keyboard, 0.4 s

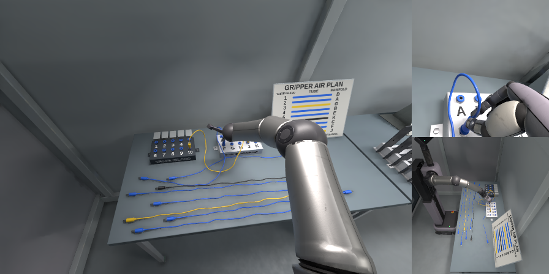R 91 590 563, -28 94 20, 56 0 83, 0, tips 13 31 104, 14 45 105, 5 37 59, -8 34 53. Base. Camera 678, 0 72 70, 100 0 0

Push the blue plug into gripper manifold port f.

> f4 s1 thumb 0 -5 2 index -1 6 2 middle 0 0 -2 ring 0 1 -3
